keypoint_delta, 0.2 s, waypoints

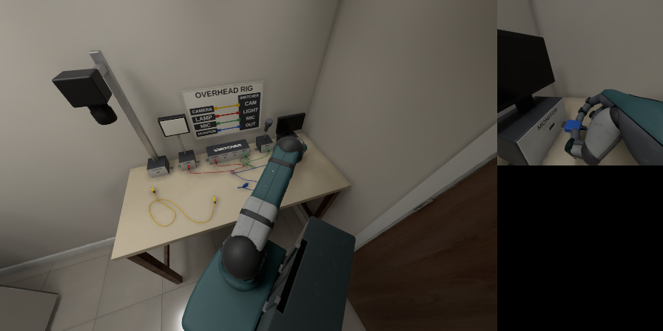R 313 728 854, -21 62 76, 95 -7 32, 8, tips 20 30 108, 22 59 110, 6 45 62. Base. Head -59 47. Camera 1629, 0 73 69, 100 0 0

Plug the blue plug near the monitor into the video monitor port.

R500500500507499502493500498t501508495i499486491m500500500 B500500500
